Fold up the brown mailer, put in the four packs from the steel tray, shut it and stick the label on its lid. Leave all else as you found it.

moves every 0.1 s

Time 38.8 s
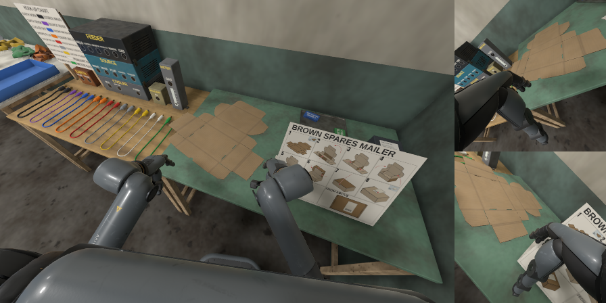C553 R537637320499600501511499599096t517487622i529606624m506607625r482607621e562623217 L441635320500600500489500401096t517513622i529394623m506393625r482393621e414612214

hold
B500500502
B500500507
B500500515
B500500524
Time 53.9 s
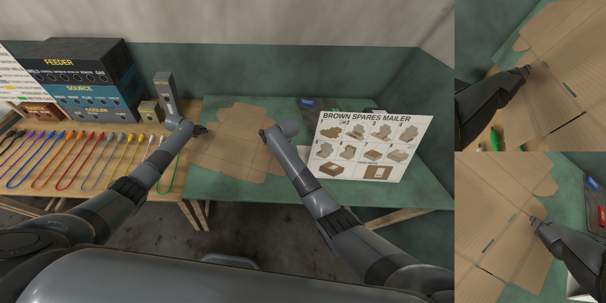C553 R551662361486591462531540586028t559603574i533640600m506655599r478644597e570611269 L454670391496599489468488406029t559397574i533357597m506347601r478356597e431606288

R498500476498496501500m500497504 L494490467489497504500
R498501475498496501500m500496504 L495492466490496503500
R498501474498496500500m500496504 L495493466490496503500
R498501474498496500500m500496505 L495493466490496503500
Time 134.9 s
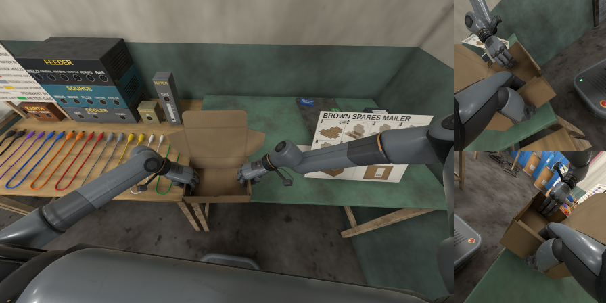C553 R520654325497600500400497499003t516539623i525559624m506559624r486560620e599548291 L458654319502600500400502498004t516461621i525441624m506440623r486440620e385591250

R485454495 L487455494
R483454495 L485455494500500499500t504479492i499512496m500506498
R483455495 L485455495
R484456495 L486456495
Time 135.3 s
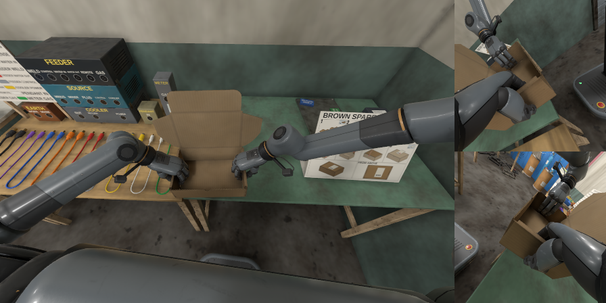C553 R514634323497600500400497498003t516539623i525559624m506559624r486560620e598532291 L452635317502600501400502498004t517461622i525441624m506440623r486439620e379580246

R486460496 L488460495
R488466496 L491466496
R492477498 L494477497
R496490499
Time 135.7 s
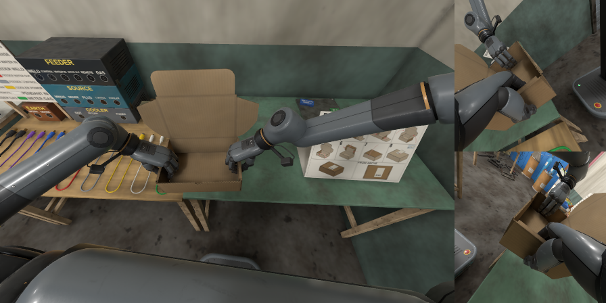C553 R509620321497600500400497498003t516539623i525559624m506559624r486560620e595521289 L447621316502600501400502498004t517461622i525441624m506440624r486439620e376575243

hold
hold
hold
R499497500 L501496499
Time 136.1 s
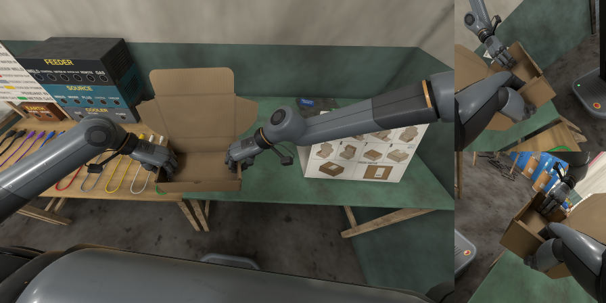C553 R509620321497600500400497498003t516539623i525559624m506559624r486560620e595521289 L447621315502600500400502498004t517461622i525441624m506440624r486439620e376575243

R499492500e501494500 L501491499e501495499
R499485500e501486500 L501485500e501487499
R499479500e500480500 L501479500e500480500
R499474499e500476498 L501474499e500479500
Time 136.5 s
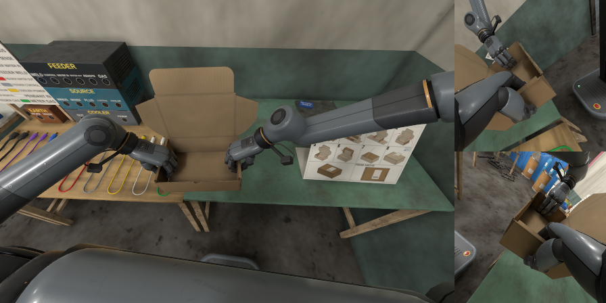C553 R509619321497600500400497498003t516539623i525559624m506559624r486560620e595521289 L447620316502600500400502498004t517461622i525441624m506440624r486439620e376575243

R499474499e500476498 L501474499e500479500
R499478500e500479499 L502477499e500480500
R499481500e500482500 L502481500e500481500
R499481500e500482500 L501481500e500481500
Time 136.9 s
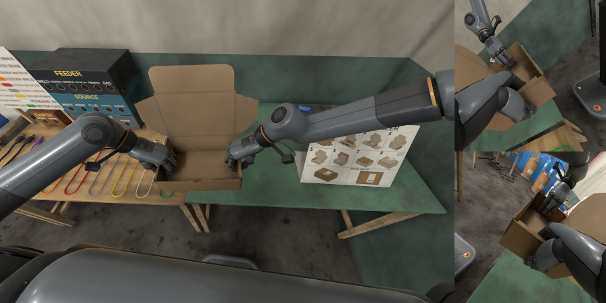C553 R509618321497600500400497498003t516539623i525559624m506559624r486560620e596520288 L447619316502600500400502498004t517461622i525441624m506440624r486439620e376575243

R499481500e500481500 L501480500e500481500
R499481500e500481500 L501480500e500482500
R499481500t506526488i499488495r500496499e500481500 L501481499e500482500
R499482500e500482500 L501482499e500482499
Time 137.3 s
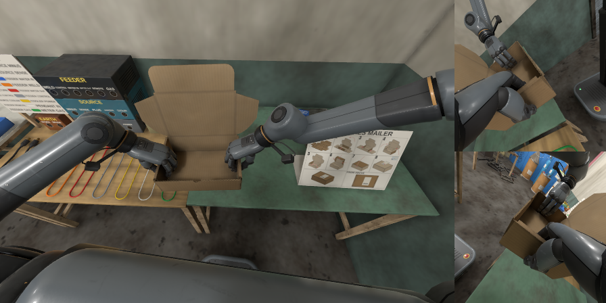C553 R509618321497600499400497498003t516539623i525559624m506559624r486560621e595520288 L447619316502600500400502498004t517461622i525441624m506440624r486439620e376574243

R499482500e500482500 L502482500e500482500
R499482500e500482500 L502482500e501483500
R499484500e500484501 L501484500e501482499
R499491500e500489502 L501490499e501486499
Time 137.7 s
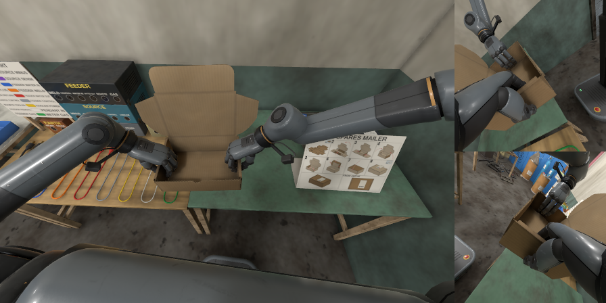C553 R509619321497600499400497498003t517539623i525559624m506559624r486560621e595521288 L447620316502600500400502498004t517461622i525441624m506440624r486439620e376575243

R499497500e501495501
Re501500500
hold
hold
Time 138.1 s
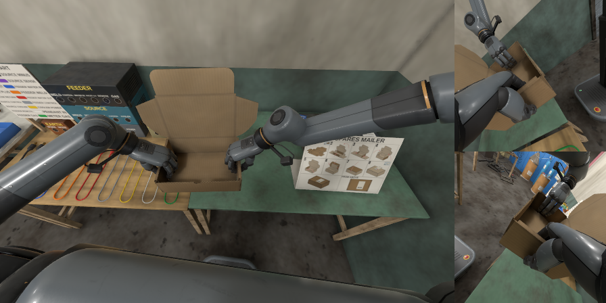C553 R509620321497600499400497498004t517539623i525559624m506559624r486560621e595522289 L447621315502600500400502498004t517461622i525441624m506440624r486439620e376575243

hold
B500500498
B500500490
Lt503480491 B500500477
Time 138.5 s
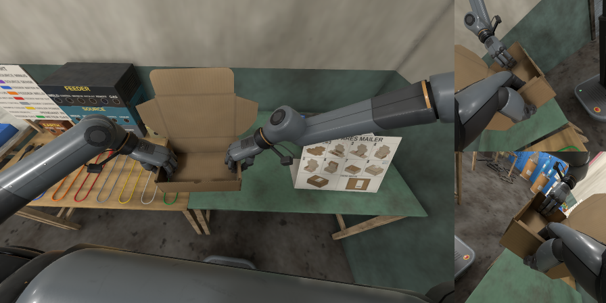C553 R509620321497600500400497498004t517539623i525559624m506559624r486560621e595521290 L447621316502600500400502498004t517461622i525441624m506440624r486439620e377575242

Rt505526488m500492497r500495498 L503499500 B500500463
R502499500 B500500452
B500500443
L503498500 B500500435
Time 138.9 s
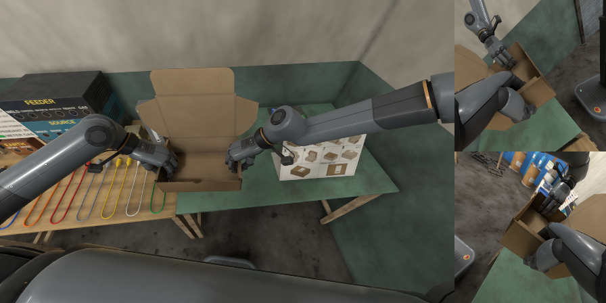C553 R509620321497600499400497498004t517539623i525559624m506559625r486560620e594521291 L447621316502600500400502498004t517461622i525441624m506440624r486440620e376575240

B500500430
L502499499500501499500 B500500426
B500500423
R500499500500501501500 B500500423
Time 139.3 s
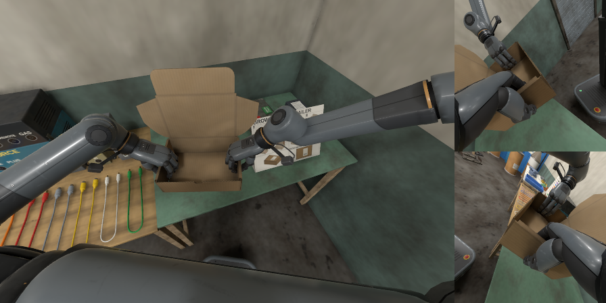C553 R509620321497600499400497498004t517539623i525559624m506559625r486560620e594521292 L447621316502600500400502499004t517461622i525441624m506440624r486440620e376575239

B500500426
B500500431
B500500438
L500499499 B500500446
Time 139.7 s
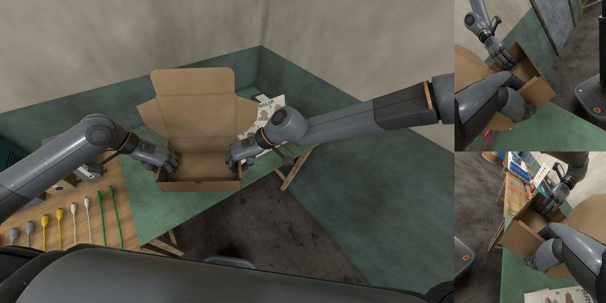C553 R509620321496600499400496499004t517539623i525559624m506559625r486560620e594522291 L447621316502600500400502499004t517461622i525441624m506440624r486440620e376575241

B500500456
B500500468
R498499500 L500499499 B500500480
hold
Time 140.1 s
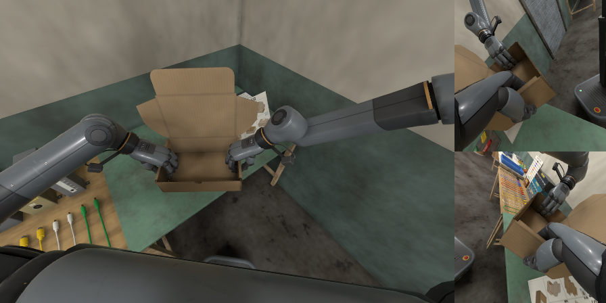C553 R509620321496600499400496499004t517539623i525559624m506559625r486560620e595522289 L447621316502600500400502499004t517461622i525441624m506440624r486440620e376575243

R497499500i499489496 L499499499 B505500499
B513500501
R498500502500500500500 B522500501
B531500501
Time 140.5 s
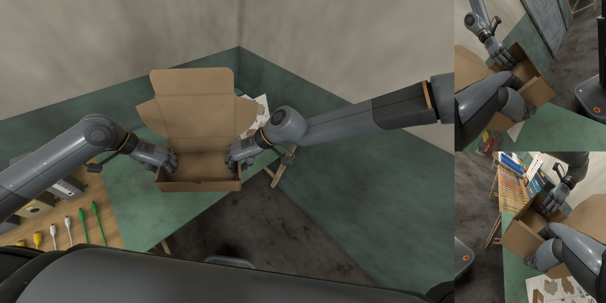C553 R509619322496600500400496498004t517539623i525559624m506559625r486560620e596522289 L447621316502600500400502499004t517461622i525441624m506440624r486440620e377575243

B539500500
B547500500
B553500500
B558500500
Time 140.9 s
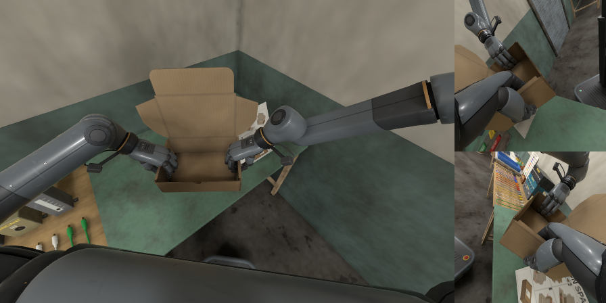C553 R509620321496600500400496498004t517539623i525559624m506559625r486560620e595522286 L447621316502600500400502499004t517461622i525441624m506440624r486440620e376575240

B562500500
B566500501
B568500501
B568500501
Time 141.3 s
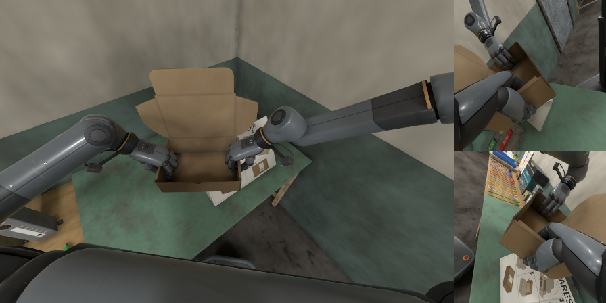C553 R509620321496600499400496498004t517539623i525559624m506559625r486560620e595522285 L447621316502600500400502499004t517461622i525441624m506440624r486440620e376575239

B567500500
B565500500
B562500500
B557500501
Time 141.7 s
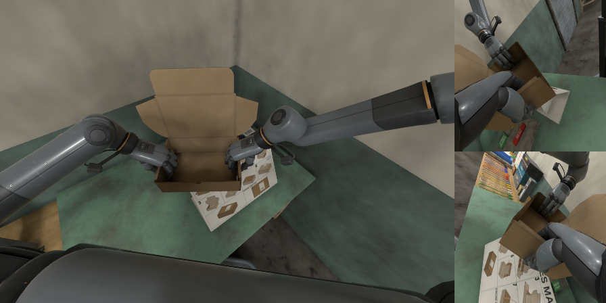C553 R509620321496600499400496498004t517539623i525559624m506559625r486560620e595522285 L447621315502600500400502499004t517461622i525441624m506440624r486440620e376575239

B552500501
B545500500
B537500500
B529500500
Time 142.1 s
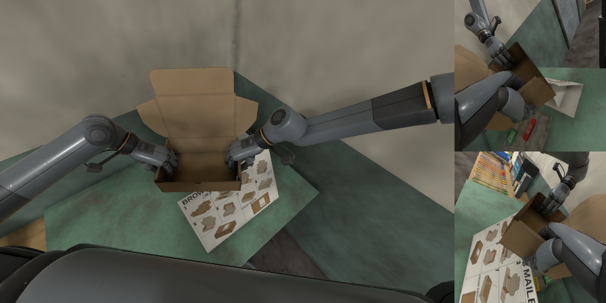C553 R508620321496600499400496498004t517539623i525559624m506559625r486560620e595522286 L447621315502600500400502499004t517461622i525441624m506440624r486440620e376575240

B520500500
B511500500
B503500502
Rt504526488i499490496r500494497 B500500507
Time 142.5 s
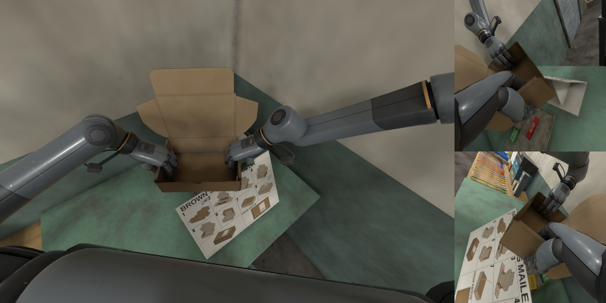C553 R508620321496600499400496498004t517539623i525559624m506559625r486560620e596522288 L447621315502600500400502499004t517461622i525441624m506440624r486440620e376575243

B500500516
B500500526
L500500501500499499500 B500500534
B500500541
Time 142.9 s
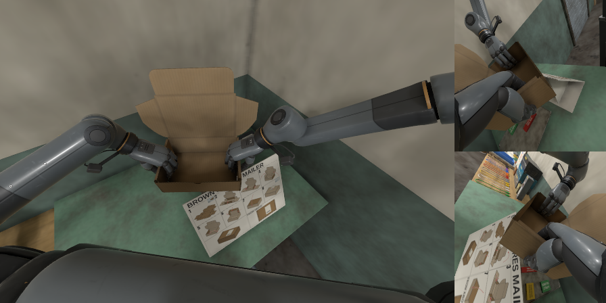C553 R508620321496600499400496498004t517539623i525559624m506559625r486559620e597522287 L447621315502600500400502498004t517461622i525441624m506440624r486440620e377575244

L500499499 B500500548
R498499499 B500500555
B500500562
B500500567
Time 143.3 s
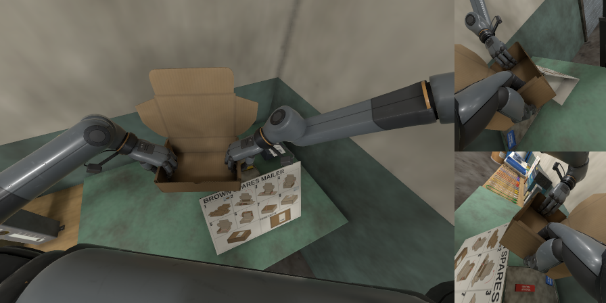C553 R508620321496600499400496498004t517539623i525559624m506559625r486559620e597522287 L446621316502600500400502498004t516461622i525441624m506440624r486440620e377575246

B500500572
B500500576
L501499499 B500500579
B500500581
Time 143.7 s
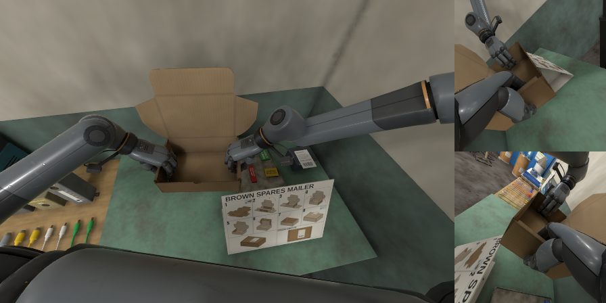C553 R508620321496600499400496498004t517539623i525559624m506559625r486559620e598522286 L446621315502600500400502498004t516461622i525441624m506440624r486440620e377575246

B500500583
B500500583
R499499500 L501499499 B500500582
B500500580
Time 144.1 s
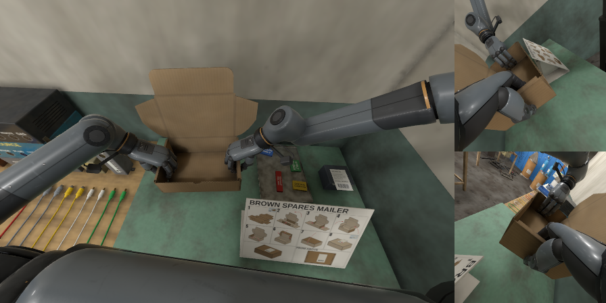C553 R508620321496600499400496498004t517539623i525559624m506559625r486559620e598522286 L446621315502600500400502498004t516461622i525441624m506440624r486440620e377575246

B500500578
B500500574
B500500570
B500500565
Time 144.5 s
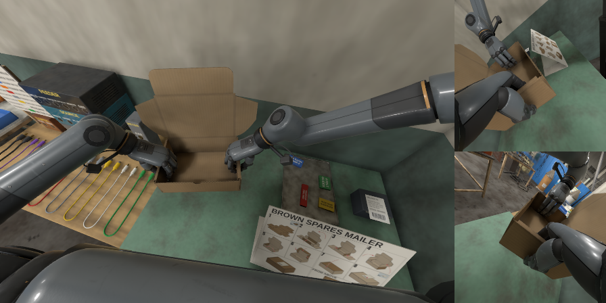C553 R508620321496600499400496498004t517539623i525559624m506559625r486559620e597522287 L446621315502600500400502498004t516461622i525441624m506440624r486440620e377575245

B500500558
B500500552
B500500545
B500500537
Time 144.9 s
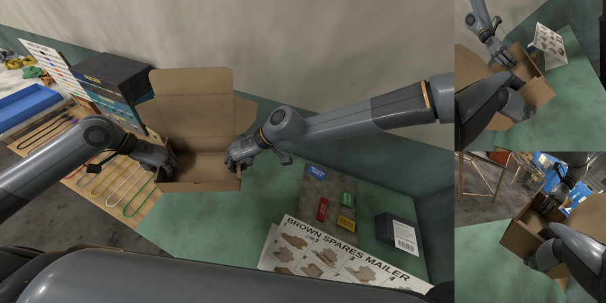C553 R508620321496600499400496498004t517539623i525559624m506559625r486559620e597522288 L446621315502600500400502498004t516461622i525441624m506440624r486440620e377575244

L503499500 B500500528
R501499500 B500500520
B500500512
hold
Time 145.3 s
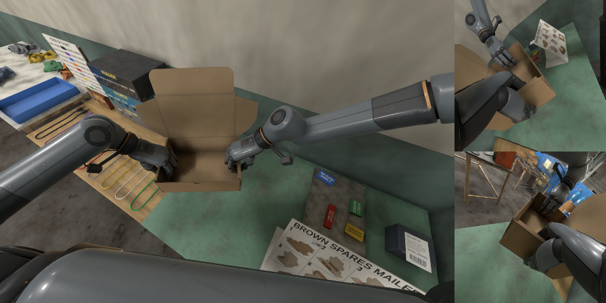C553 R509620321497600499400496498004t517539623i525559624m506559625r486559620e596522289 L447621316502600500400502498004t516461622i525441624m506440623r486440620e377575243

hold
hold
hold
hold
R502517498 L504517497
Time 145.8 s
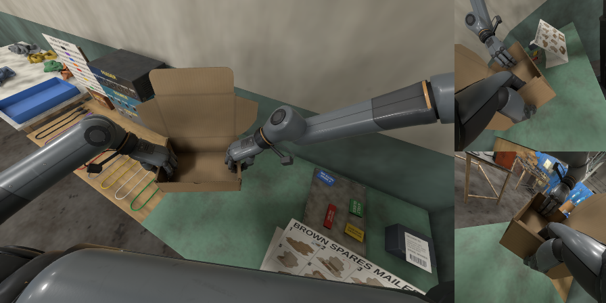C553 R508620321496600499400496498004t517539623i525559624m506559625r486559620e596522289 L447621316502600500400502498004t516461622i525441624m506440623r486440620e376575242

R505536496500499500500 L507535493t502481492i500512495r499501500
R506546495 L509544492501499500500
R507549496501499500500 L509548492501498500500
R507550495501498500500 L509549491500498499500
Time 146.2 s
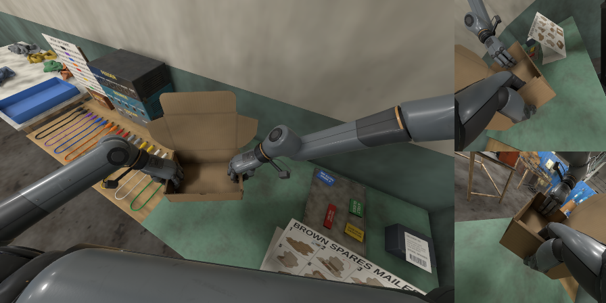C553 R511638319497600499400497496004t517539623i525559624m506559625r486559620e596535292 L449639312502600500400502496004t516461622i525441624m506440624r486439620e378580240

R506549494 L509549490500498499500
R506549493500499500500t506526489i499491497m500492496r500495497 L509549490
R506550494500499500500 L509550490501498500500t503481492i500512495r499502499
R506550495501499501500 L509550491
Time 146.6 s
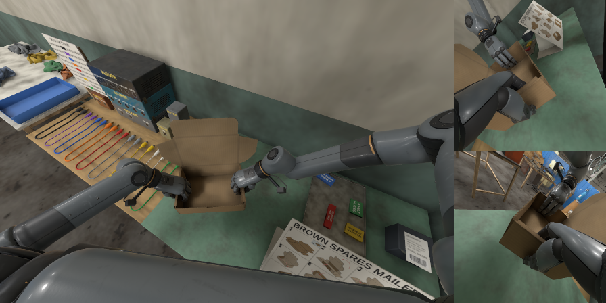C553 R514660317497600499400497494004t517539623i525559624m506559624r486559619e597553293 L453661309502600500400502493004t516461622i525441624m506440623r486440620e383589239

R506550495501498501500t505526488r500496498 L509550491501499499500
R505550495 L507549493501499499500
R503549496 L506549494
R501545497501500500500 L504545497
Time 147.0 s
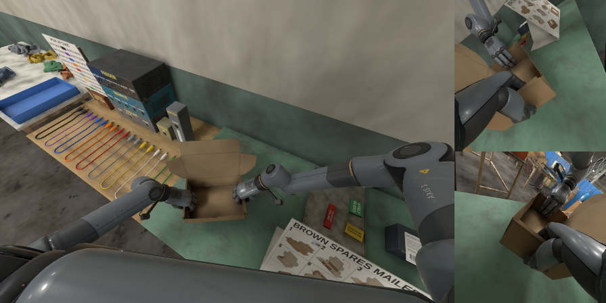C553 R517682316496600499400496491004t517539623i525559624m506559624r486559619e594572290 L455683306502600500400502492004t516461622i525441624m506440623r486440620e389598238

R499538499 L503539499
R499529499 L502529500
R499519499 L502519500
R499509500 L502509499
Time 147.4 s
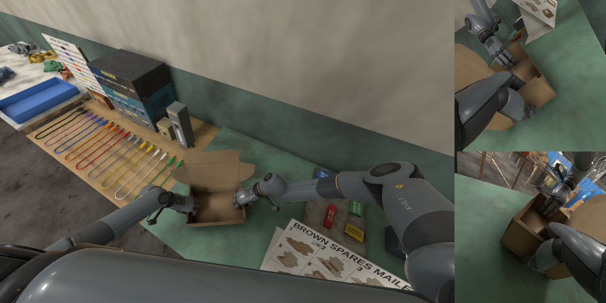C553 R517695315496600499400496491004t517539623i525559624m506559624r486559619e590583287 L456696305502600500400502492004t516461622i525441624m506440623r486440620e394603240

hold
R498500500
hold
Rt503520492i500492497m500494497r500498499 Lt502485494i500508497m500504498r499501500
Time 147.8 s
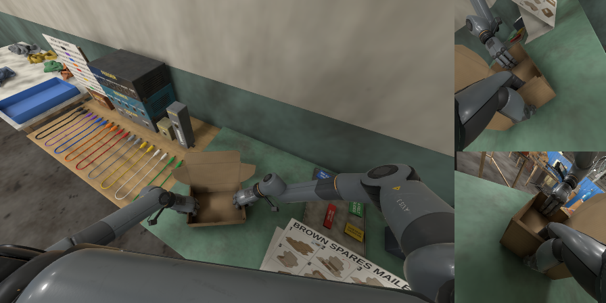C553 R517696315496600500400496491004t517539623i525559624m506559624r486559619e590584287 L456696306502600501400502492004t516461622i525441624m506441623r486440620e394603240

Rt501507498i500497499m500498499r500499500 Lt501495498i500503499m500501499
Rt500499500i500501500m500501500r500501500 Lt500501500i500499500m500499500r500499500
Rt500499500i500502500m500501500r500501500 L501503500t500501500i500499500m500499500
Rt500499499i500502500m500502500r500502500 Lt500501500i500498500m500498500r500497500
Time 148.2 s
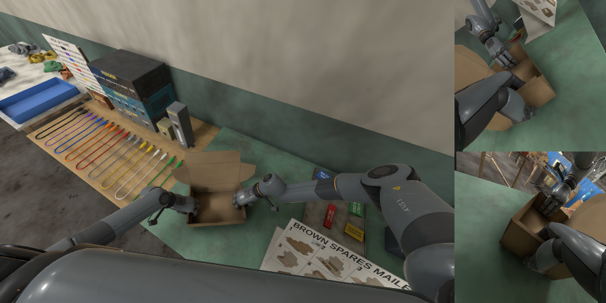C553 R517696315496600500400496491008t517536624i525560624m506560625r486560619e590584287 L456696305502600501400502492008t516464622i525440624m506440623r486439620e394603240

Rt500499499i500503500m500503500r500503500 L500501500t500501500i500497500m500497500r500497500
Rt500494499i501506500m500506500r499506500 L500501499500499500500t500507500i501494500m500494500r499494500
Rt500488500i501509500m500509500r499511501 Lt501511501i501493501m500494501r499493501
Ri501506500m500506500r499509501 Lt501510501m500495501r500495501
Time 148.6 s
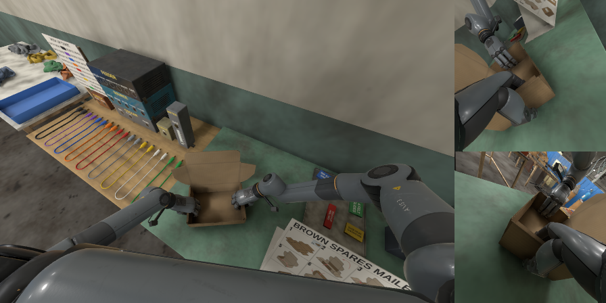C553 R517696315496600500400496492020t517530623i525567624m506566624r486567620e590584287 L456697305502600501400502491020t516470622i525434624m506434623r486433620e394604240

Rt500494500r500504501 Lm500497501
Rt500499500r500499501 Li500499500
Li500499500
R500498500 L500498500
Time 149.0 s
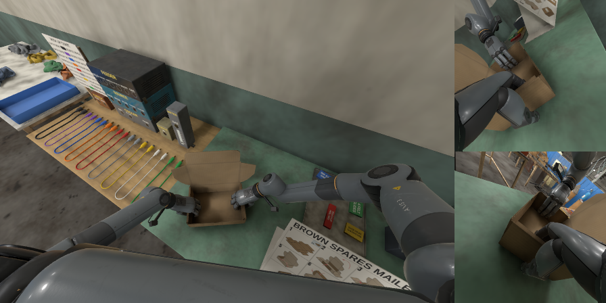C553 R517696315496600500400496492029t517524623i526569624m506569624r485570621e590584287 L456697305502600501400502491028t517476623i526431625m506431624r485431621e394604240

R500488500 L499488500
R501477500 L499476501
R501467500 L499466501
R500461500 L500461501e488487494
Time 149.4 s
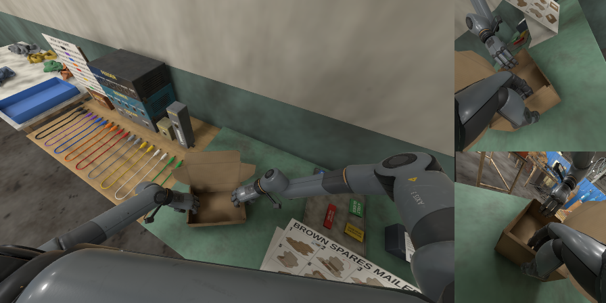C553 R517684315496600500400496491029t517524623i526569624m506569624r485570621e593576289 L456685305502600501400502491028t517476623i526431625m506431624r485431621e391600238

R500463500 L499464501
R501472499t500502500i500499500m500497500r500497500 L498472502t500498500i500503500m500502500r500502500
R504486502499500498500t500508500i499493500m500492500r501491500 L495486509499501502500t500492500i499508500m500508500r501508500
R507497504500501496500t500511500i499490500m500489500r501489500 L493497515499501503500t500489500i499511500m500511500r501511500
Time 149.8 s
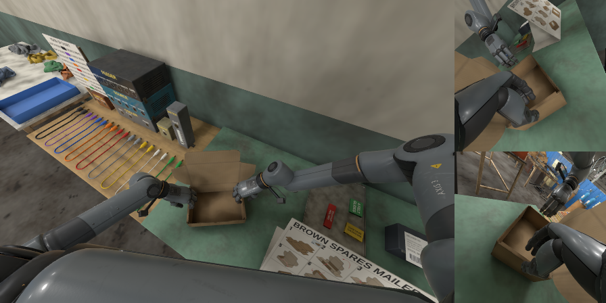C553 R518674316498600500400498492020t517529623i525566624m506564625r486564621e596565292 L454675308500600500400500492019t517471623i525436625m506436624r486436621e387595239

R505501504t500510500i499490500m500495500r500494500 L494501512500500502500t500498500i500501500m500501500r501506500
Rt500503500i500496500m500495500r500496500 Lt501490497i500506498m500502499r500504500
Rt500499500i500501500m500499500r500498500 Lt500498500i500503500m500503500r500502500
R500500498t501505498i500498499m500497499 L500500499
